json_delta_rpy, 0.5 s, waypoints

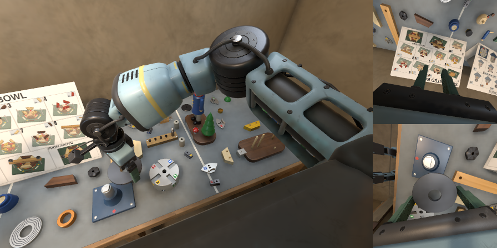R 421 60 111, 0 1 -100, 87 49 1, 103. L 466 383 310, 58 1 -81, 0 100 1, 33. Base. Head -20 45. Camera 108 -28 571, 66 -24 -71, -35 -94 0

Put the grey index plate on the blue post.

{"right": {"position": {"x": -32.7, "y": 62.7, "z": -3.5}, "rotation": {"roll": 0.0, "pitch": -0.1, "yaw": 0.0}, "grip": 0.85}, "left": {"position": {"x": -0.3, "y": -0.1, "z": 0.6}}, "head": {"pan": 0.1, "tilt": 0.0}}
